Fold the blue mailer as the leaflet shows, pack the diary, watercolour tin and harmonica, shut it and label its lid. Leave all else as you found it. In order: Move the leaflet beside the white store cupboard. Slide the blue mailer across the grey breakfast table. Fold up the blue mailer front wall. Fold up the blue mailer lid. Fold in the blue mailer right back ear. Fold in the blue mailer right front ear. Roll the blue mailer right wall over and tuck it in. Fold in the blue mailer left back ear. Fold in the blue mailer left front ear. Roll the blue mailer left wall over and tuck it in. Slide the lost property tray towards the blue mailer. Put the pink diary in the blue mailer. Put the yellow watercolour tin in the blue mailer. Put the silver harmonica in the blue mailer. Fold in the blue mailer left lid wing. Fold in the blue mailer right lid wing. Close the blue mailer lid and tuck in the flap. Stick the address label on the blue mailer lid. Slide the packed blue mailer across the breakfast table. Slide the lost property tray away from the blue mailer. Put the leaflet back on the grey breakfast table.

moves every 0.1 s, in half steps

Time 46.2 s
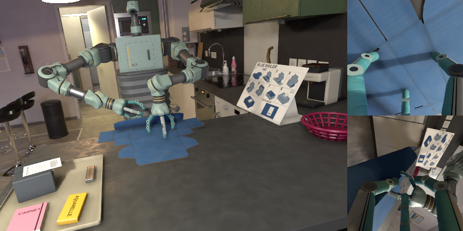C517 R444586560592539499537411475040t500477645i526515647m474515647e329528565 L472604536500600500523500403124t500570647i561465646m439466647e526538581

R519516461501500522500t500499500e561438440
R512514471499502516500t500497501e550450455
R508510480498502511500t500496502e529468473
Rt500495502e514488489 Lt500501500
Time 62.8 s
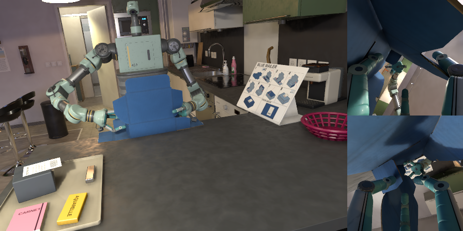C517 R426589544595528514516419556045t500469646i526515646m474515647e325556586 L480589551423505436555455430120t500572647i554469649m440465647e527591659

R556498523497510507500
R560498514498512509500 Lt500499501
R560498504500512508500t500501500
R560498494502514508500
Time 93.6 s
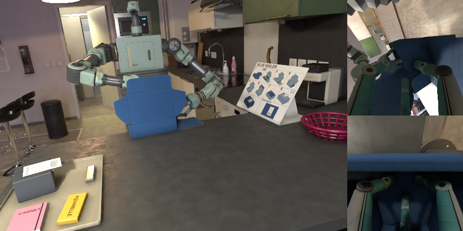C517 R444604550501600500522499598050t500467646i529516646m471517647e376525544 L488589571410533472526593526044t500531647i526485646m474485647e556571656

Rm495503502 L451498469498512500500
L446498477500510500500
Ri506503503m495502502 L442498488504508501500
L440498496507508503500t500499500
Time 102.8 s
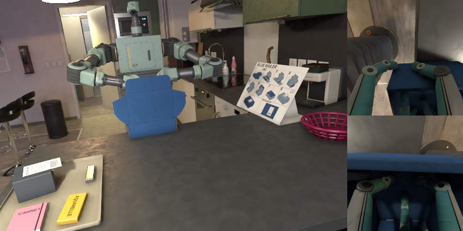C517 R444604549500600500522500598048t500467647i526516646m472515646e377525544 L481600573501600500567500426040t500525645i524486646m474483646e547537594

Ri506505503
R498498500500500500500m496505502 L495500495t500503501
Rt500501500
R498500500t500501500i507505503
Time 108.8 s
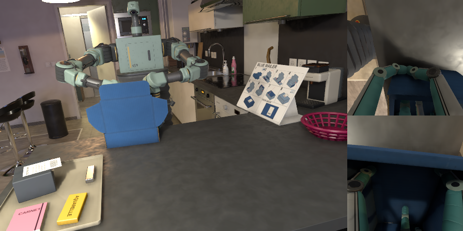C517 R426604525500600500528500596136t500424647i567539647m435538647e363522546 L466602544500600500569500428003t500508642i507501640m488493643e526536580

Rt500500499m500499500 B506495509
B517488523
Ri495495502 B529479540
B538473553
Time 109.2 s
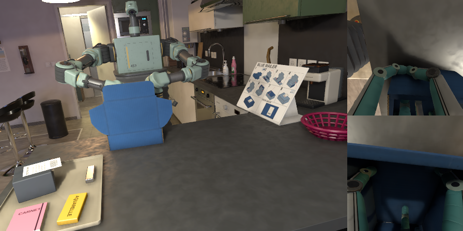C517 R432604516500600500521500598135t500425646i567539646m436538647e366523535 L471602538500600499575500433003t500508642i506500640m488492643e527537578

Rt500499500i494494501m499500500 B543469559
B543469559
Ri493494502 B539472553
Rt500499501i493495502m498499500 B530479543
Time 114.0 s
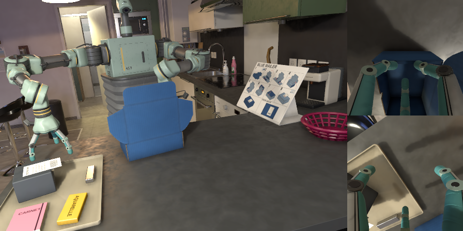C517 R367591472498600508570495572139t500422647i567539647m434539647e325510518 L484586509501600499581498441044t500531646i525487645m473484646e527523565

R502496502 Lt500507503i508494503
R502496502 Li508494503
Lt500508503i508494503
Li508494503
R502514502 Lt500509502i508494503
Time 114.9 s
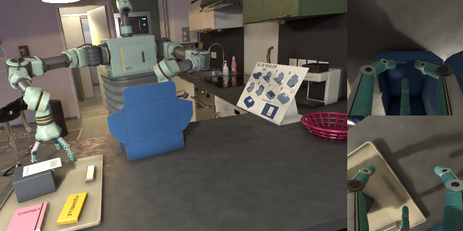C517 R367600472498600509570495572139t500422647i567539647m434539647e327513516 L484586509501600500581499441047t500531647i528485646m473484646e527523565

R499530506
R499516513
R497506517
R494500522
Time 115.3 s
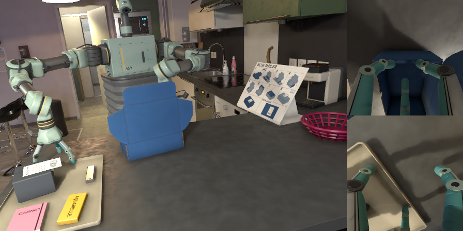C517 R367603474498600508569495572139t500422647i567539647m434539647e326514517 L484585508501600500581499441050t500535647i529483646m473484646e527523565

R495498524 Lt500505501
R494498528 Lt500504501
R494498532
R492498539 Lt500503501
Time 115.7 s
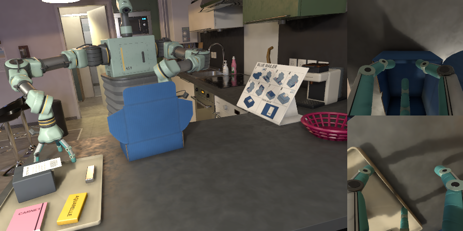C517 R366603477498600507569496572141t500420646i567539647m430537646e323514519 L484586508501600500581499441050t500535647i529483646m473484646e527523565

R489498545
R486498558t500504501m504503500 Lt500503501
R482496569t500506502m504503501
R481498575t500507502m505504501 L502518510i506497503
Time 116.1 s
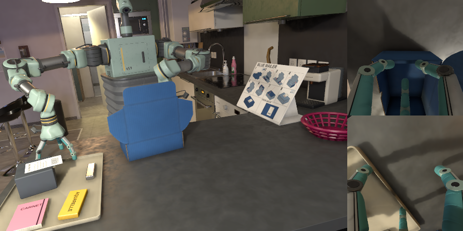C517 R364603485498600507568496573142t500418645i567539647m428534646e319513523 L485586508501600500581500441050t500534647i529482646m473484646e527523565

R479498578t500508502m506505501 Lt500503501
R480498580t500508502m507506501 Li506497503
R478498582t500508502m508506501 Li506497503
R479498584t500508502m509506501 Lt500502501i506498503
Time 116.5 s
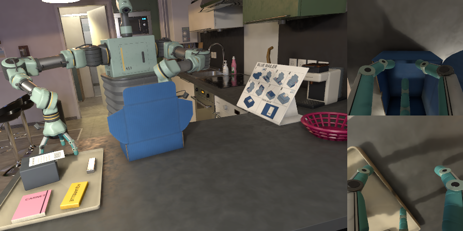C517 R361603496498600507568496573142t500420646i567539647m428535646e313513530 L484586508501600500581500441050t500534647i529483647m473484646e527523565

R477498586t500508502m510507501 Lt500501501
R478498590m510507502
R478496590t500508502m511507502 Li505498503
R478496588t500508503m512508502
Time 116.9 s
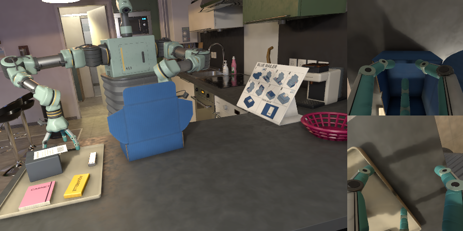C517 R358603509498600507569496572141t500422646i567539647m429537646e307511538 L484585508501600500581500441050t500534647i529483647m473484646e527523565

R480496588507502503500m513508502 Lt500500501
R481494584513502503500t500507502m513508502 Lt500499500
R482492579522502506500m513507502 Li505499502
R483490573528502508500
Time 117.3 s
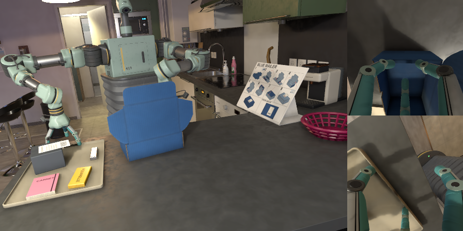C517 R355602521496599513570493571139t500424647i567539647m432540646e304510544 L484585508501600501581500441050t500534647i529483647m473484646e527523565

R486490568530500508500
R487490564530500508500m512505502 Lt500498499
R488490560526500507500t500506501
R489492553522500506500t500506501m513504501 Li505500502
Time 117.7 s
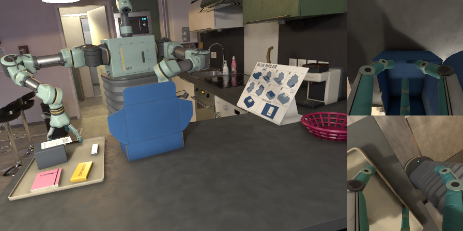C517 R353601529492596527570486570139t500423647i567539647m432540646e304510543 L484586508500600501581500441050t500534647i529483647m473484646e527523565

R491494547519500504500 Lt500498500
R494496538m513504502
R496496527t500506502m513504502
R499496515504500501500m513504502 Lt500497500i504501503
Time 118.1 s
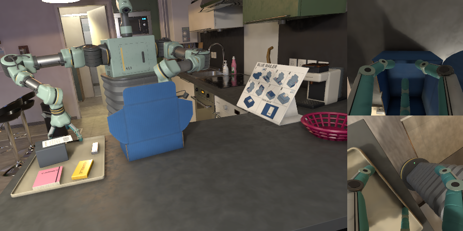C517 R352601532491594532570484569140t500422646i567539647m432539646e304509543 L484586508500600501581500441050t500533647i529483647m473484646e527523565

R502494502502500500500m513504502
R505474495 Li504501502
R504448491506500501500 Li504501502
R505446495m510502502
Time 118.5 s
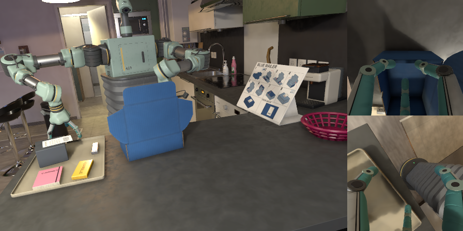C517 R352595531491594533571483569131t500428648i567539647m443543648e303509544 L484586509500600501581500441048t500532647i528484647m473484646e527523565

Rt500497499m495497500
R504490497502500502500t500495498m490496499
Rm490497498
Rt500497499
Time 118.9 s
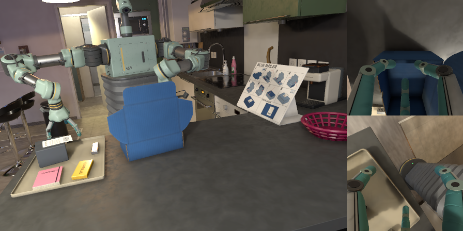C517 R352593530490593534571482568137t500424647i567539647m435539647e304509543 L484586509500600501581500441048t500532647i528484647m473484646e527523565

Rm497499499 Li504499502
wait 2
R504498499
hold
Lt500500499
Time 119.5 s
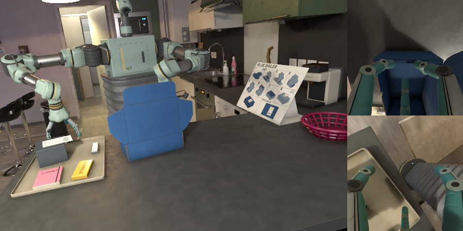C517 R353593530490593534571482568139t500422646i567539647m433538646e304509543 L484586508500600501581500441048t500531647i528484646m473484646e527523564

Lt500501500
hold
hold
R502454500t500506500i496497500m505498500e495498513
R504416491e492496520
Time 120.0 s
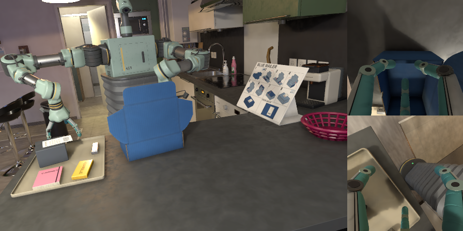C517 R353592530490593535571482568136t500424646i566538647m434538647e304509543 L484586509500600501581500441048t500532646i528484646m473484646e527523564

R511410463500496498500t500505500i496498500m505498500
R518438429498492498500t500502500i496498500m503498500
R528470398495478495500t500502500 Li505498503
R532486381492466491500t500500501i499500500 Lt500500501
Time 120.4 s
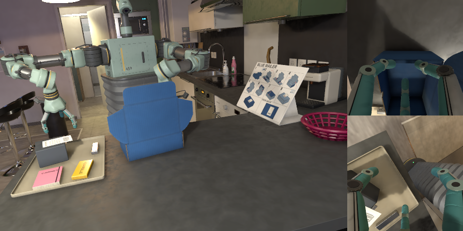C517 R355579519490594532567482572124t500429647i560535647m439535647e306509540 L484586509500600501581500441048t500532646i528485646m473484646e527523564

R533494375489456488500t500505502i491495502m510494502
R531494375487452488500t500501500i499500500m501500500e551502430 Lt500501501
R531494375485452489500t500506500i492496501m507496501e552496434
R531492375485452487500t500499499i504502499m496502499
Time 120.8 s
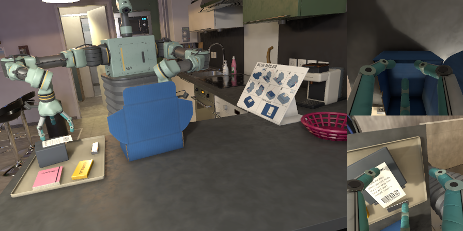C517 R361579496489597523542483589115t500433647i556533648m444533647e315510528 L484586508500600501581500441048t500531647i528484647m473484646e527523564

R531494375485452487500t500498499m496502499
R531494375487450486500
R533496375485450489500 Lt500502500
R533494375485452489500 Li505498502
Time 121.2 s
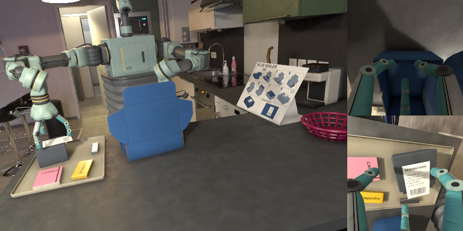C517 R366578473492599513512488599122t500431646i559534647m440534647e325510518 L484586509500600501581500441048t500532647i528484647m473484646e527523565

R531494375485452487500
R531494375487452486500 Lt500502501
R530498377487456488500
R529510384488464490500
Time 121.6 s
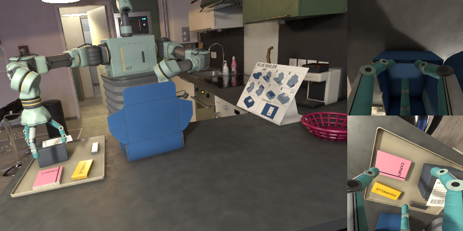C517 R372578450498600504483496598122t500431646i560534647m440534647e338510508 L484586509500600501581500441048t500532646i528484646m473484646e527523565

R522546410491478494500 Lt500503501
R516578439495490497500
R508572472
R504538489
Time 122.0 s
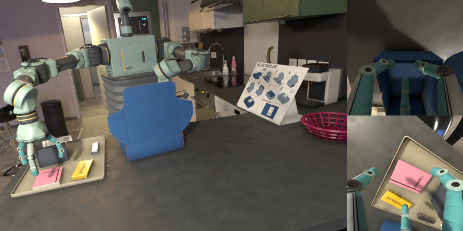C517 R375588436500600501473499596122t500431646i560534647m440534647e352516502 L484586509500600501581500441048t500532646i528484646m473484646e527523565

hold
Li505497503
hold
R503502504 Lt500504501
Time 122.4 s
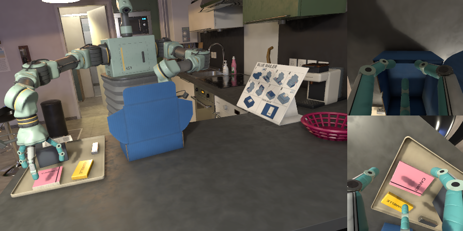C517 R375590436500600500473500596122t500431646i560534647m440534647e353517502 L484586509500600501581500441048t500532646i528484646m473484646e527523565

R506530507
R508558511500502500500
R508566509
R505550505
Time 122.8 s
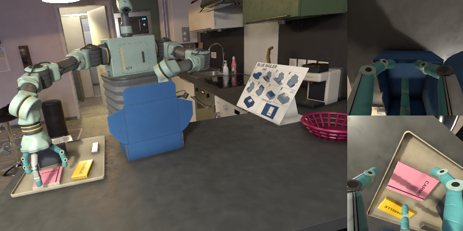C517 R376598437500600500474500596122t500431646i560534647m440534647e354522502 L484586509500600501581500441048t500532646i528484646m473484646e527523565

R503532504
R501522504
R501512504 Li505496503
R500504502 Lt500504502
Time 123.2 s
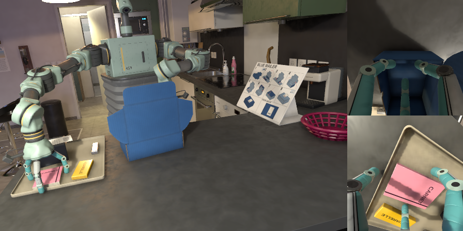C517 R376603437500600500474500597122t500431646i560534647m440534647e356525502 L484586509500600501581500441048t500532646i528484646m473484646e527523565

hold
hold
hold
Rt500507500i497498500m504498500 Li505495502
Rt500508500i496498500
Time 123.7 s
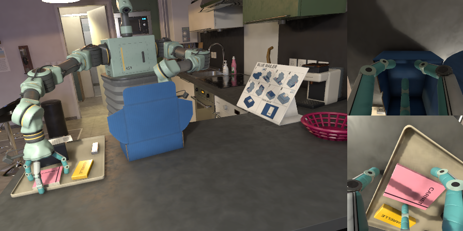C517 R376603437500600500474500597120t500432646i559534647m441534647e356525502 L484585509501600500581500441048t500532647i528484647m473484646e527523565

Rt500506500i496498500m505497500 Lt500505501
Rt500501500i496498500m505497500
Ri496498500m505497500
Rt500501500i496498500m505497500
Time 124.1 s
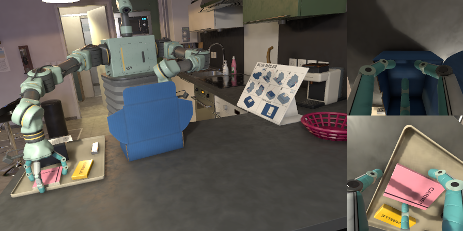C517 R376603437500600500474500597108t500438646i554531647m447531646e356525502 L484586508501600500581500441048t500532647i528484646m473484646e527523565

Rt500502500i496498500m505497500
Rt500503500i496498500m505497500
Rt500504500i496497500m505497500
Rt500499500i496497500m501500500
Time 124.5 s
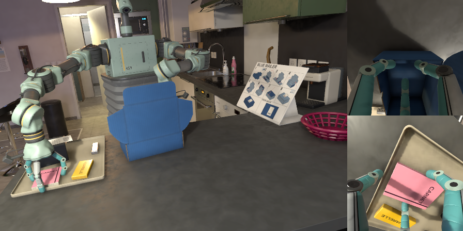C517 R376603437500600500474500597100t500440646i551529647m451528646e356525502 L484586508501600500581500441048t500532647i528484646m473484646e527523565

Rt500503500i495498500m505498500 Lt500506501
Rt500508501i489495500m511494500
Rt500514500i483491499m518490498
Rt500514500i481490499m519491498
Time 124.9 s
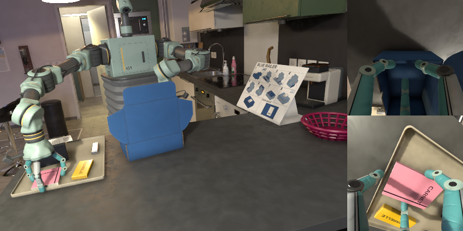C517 R376603436501600500474500597095t500442647i549525647m453524646e356525502 L484586508500600501581500441049t500533647i528484646m473484646e527523565

Ri481493498m519494498 Lt500504501i505496503
Ri480496499m519498499 Lt500503501
Rm519499498
Ri480497498m520499498 Lt500501501
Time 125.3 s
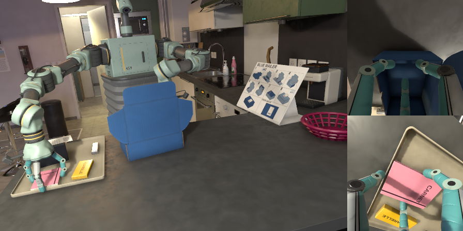C517 R376603436501600500474501597092t500444647i549523647m453522646e356525502 L484586508501600501581500441050t500535647i528483647m473484646e527523565

Ri480498498
Rt500510500i479498498
Lt500500501i504497503
Rt500509500m521499498
Ri480498499 Lt500499500i504498503
hold
R501496504500500500500i480499499 L501498504500500500500
Rt500509500i479498498
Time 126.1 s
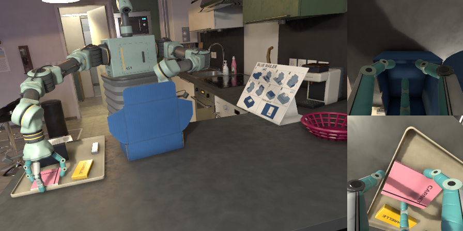C517 R376603436501600500474501597092t500445647i549524647m454523647e356525502 L485585508501600501581500441050t500534647i529483648m473484646e527523564

Rt500508500i479498498 L500498502t500499500i504498502
Ri479498498m521499498
Li503499500
R500496510t500506500 L502504508i502500499
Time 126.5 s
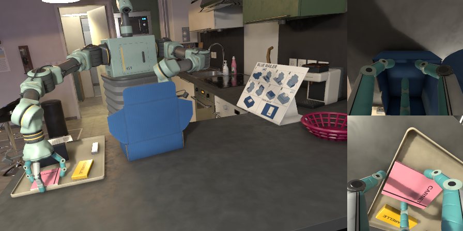C517 R376603435501600499474501597092t500446647i549525647m454524647e356525502 L484585508501600501581500441050t500533647i530483648m473484646e526522564

R497496517m521499498 L502512512496500503500
R498494521500500502500t500505500 L503518514i501500500
R498494519i479498498 L503516514i501500500
R502496502500500500500 L501496504502500500500t500499500
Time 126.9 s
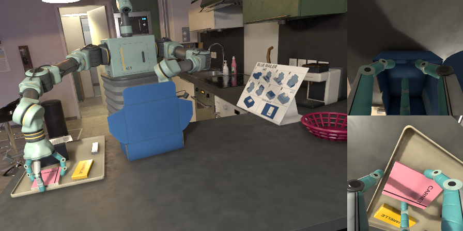C517 R376603437500600499474501596096t500441647i549525647m454525647e354524503 L484586509500600499581500441049t500534647i529483646m473484646e528523565

hold
Lt500498499
Ri478498498 L501498504t500499499i499501500
Li498501500
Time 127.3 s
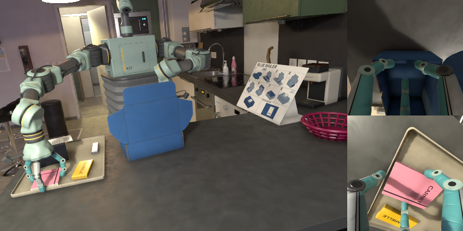C517 R376603436501600499474501596093t500445647i549526647m454525647e355524502 L485585508500600501581500441049t500532646i530483647m473484646e527522565

R500494510i478498498m521499497 L499500506498500500500
R499494515 L502508508t500501501
R498494519i478498498 L502514510496500501500
R497496517t500506500m522498498 L502516510
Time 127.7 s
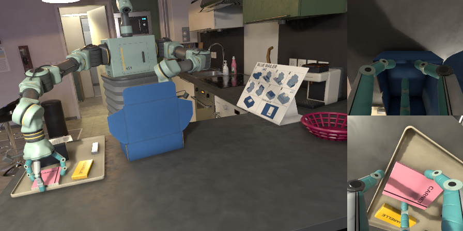C517 R376603437501600499474501596096t500441647i549527647m453526647e354524503 L484586509500600499581500441048t500532647i528484646m473484646e528523565

R499496513502500502500m521497498
hold
Li500499501
Ri479497498
Li500499502
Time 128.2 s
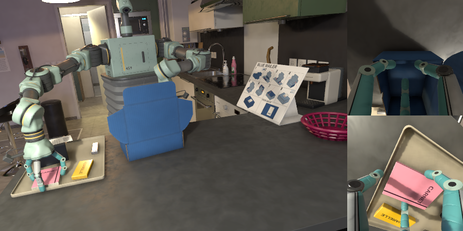C517 R376603437500600500474500596097t500440647i549527647m453526647e354524502 L484586509500600499581499441048t500532647i528484646m473484646e528523565

Lt500501500
hold
Li501498502
hold
Li502498503
R500482510 L508494511498496502500t500493501i494503502m503502501
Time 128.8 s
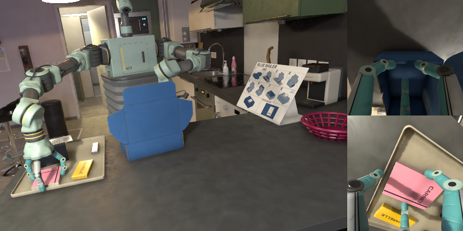C517 R376603437500600500474500596097t500440647i549527647m453526647e354524502 L484586509500600499581499441047t500532646i527485646m473484646e528523565

R502454510 L519460521497490507500t500490500i493504501
R505418513500504500500 L537434531495476515500t500495500i496502500m504502500
R510388516498508500500t500509499i482491498m518491498 L553422538495460526500t500496500i497502500m505503500
R520384527500520500500 L566432541495446534500t500499499i498501499m502501499
